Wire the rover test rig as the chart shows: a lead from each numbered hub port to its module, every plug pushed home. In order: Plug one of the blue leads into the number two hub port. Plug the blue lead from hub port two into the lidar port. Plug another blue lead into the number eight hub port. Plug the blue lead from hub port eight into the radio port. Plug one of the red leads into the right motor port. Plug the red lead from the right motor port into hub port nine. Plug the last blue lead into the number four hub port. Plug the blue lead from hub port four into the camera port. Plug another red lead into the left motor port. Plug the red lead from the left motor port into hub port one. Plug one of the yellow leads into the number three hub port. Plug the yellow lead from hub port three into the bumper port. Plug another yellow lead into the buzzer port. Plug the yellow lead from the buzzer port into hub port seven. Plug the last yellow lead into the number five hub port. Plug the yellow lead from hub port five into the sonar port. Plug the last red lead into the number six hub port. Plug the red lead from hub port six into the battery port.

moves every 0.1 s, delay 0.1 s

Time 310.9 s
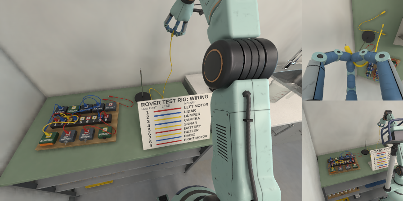C547 R520546405481589541462532413003t500487635i508500633m492500633e543532304

R440502486499490498500
R440506485499490498500
R443514486498489497500
R448524488496487496500
R459539494494486495500
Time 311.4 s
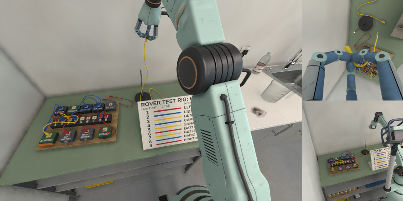C547 R488552397479592533484530406003t500487635i508500633m492500633e528536305

R473551497493486493500
R479556494491486492500
R479554487490487491500
R474548476489487491500
R469539466488488492500
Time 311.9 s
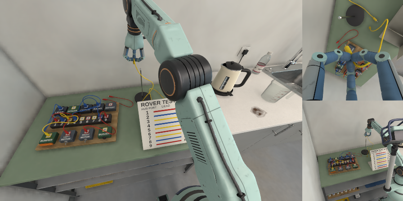C547 R475579392487598515510516402003t500487635i508500633m492500633e521543308

R467532459488489492500
R467529457489489492500
R466527455490490493500
R466527456490491493500
R467529458490490493500
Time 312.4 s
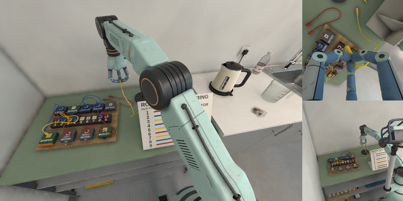C547 R457596368501600493531493405003t500487635i508500633m492500633e509545304

R467534461491490494500
R467539465492490495500
R468543469493490495500
R469547472493489495500
R471549474494489496500
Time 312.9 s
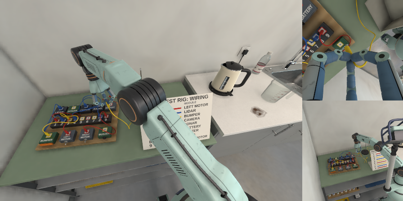C547 R440617347516597480547475415003t500487635i508500633m492500633e494556300

R473550475495490497500
R475549476496491497500
R485540486498495499500
R495530496499498500500
R500519500
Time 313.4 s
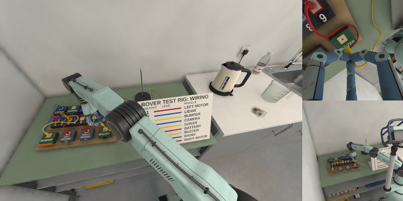C547 R429642336524594476557466425003t500487635i508500633m492500633e482576298

R500514501
R500508500
hold
hold
hold
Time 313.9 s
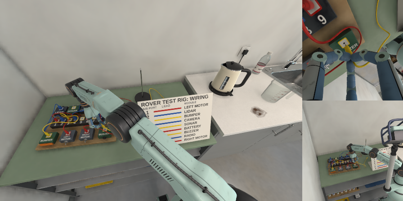C547 R429648336524594476557466426003t500487635i508500633m492500633e481579298

hold
R498503501498501500500
R498507501496502499500
R499508500
R500505500499500500500
R500503500
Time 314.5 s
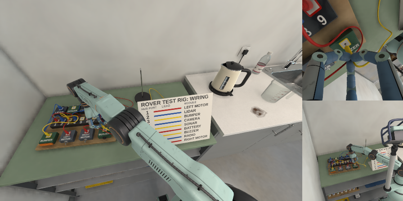C547 R428650336524593472556463426003t500487635i508500633m492500633e480587299

R500505500
R500507501
R500507501
hold
hold
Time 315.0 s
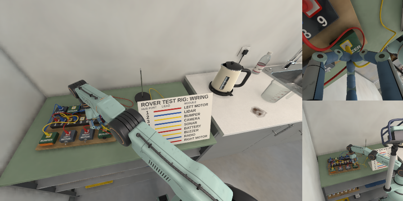C547 R428652337524593472556463426003t500488635i508501633m492500632e480589300

hold
hold
R500504500501500500500
R500506500501500501500
R500508500501500501500
